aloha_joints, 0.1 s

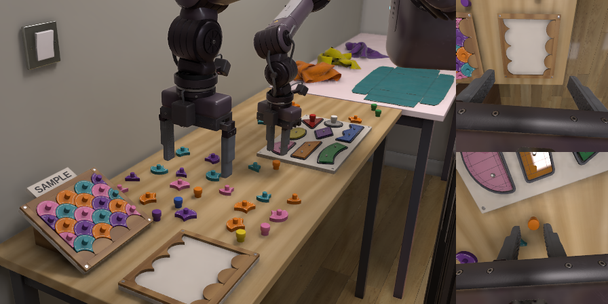R joints 71 29 -102 102 -72 -21 103, 377 -86 59, 0 -1 -100, -86 51 0, 34. L joints 129 64 -141 98 -72 14 -172, 463 410 234, 0 0 -100, -93 36 0, 110. Torso joints 841. Base. Camera 251 1197 609, 18 -90 -40, -98 -20 1
[2.244, 1.113, -2.469, 1.707, -1.254, 0.239, -3.010, 1.00, 1.238, 0.513, -1.788, 1.788, -1.260, -0.369, 1.789, 0.31, 0.841, 0.000, 0.000, 0.000]

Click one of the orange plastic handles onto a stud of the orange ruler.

[2.244, 1.112, -2.469, 1.707, -1.254, 0.239, -3.010, 1.00, 1.228, 0.503, -1.791, 1.775, -1.249, -0.376, 1.783, 0.31, 0.841, 0.000, 0.000, 0.000]
